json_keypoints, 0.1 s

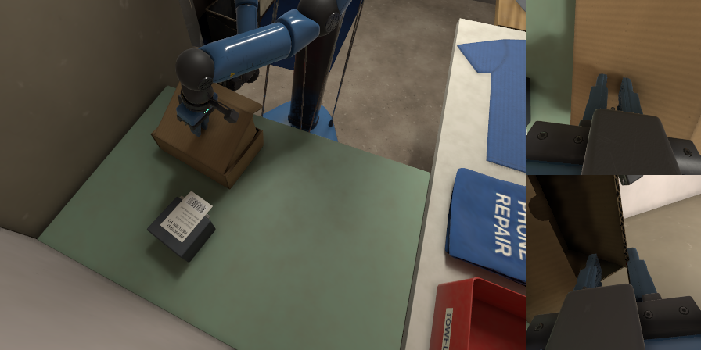R 428 -169 126, 91 -13 40, -40 6 92, 36. L 579 -99 140, -3 -26 -97, -99 14 0, 18. Base. Camera 897 267 702, -41 -23 -88, -44 90 -2
{"right": {"points": [319.3, -153.8, 77.4, 439.2, -171.1, 100.2, 416.8, -167.9, 151.5]}, "left": {"points": [582.5, -67.9, 256.3, 559.9, -96.4, 140.4, 597.5, -101.6, 140.6]}, "base": [0.0, 0.0, 0.000]}

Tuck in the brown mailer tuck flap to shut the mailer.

{"right": {"points": [315.6, -152.8, 85.6, 437.1, -170.3, 96.2, 420.1, -167.8, 149.2]}, "left": {"points": [583.4, -67.5, 254.8, 560.0, -96.4, 139.2, 597.8, -101.6, 139.1]}, "base": [0.2, 0.0, 0.000]}
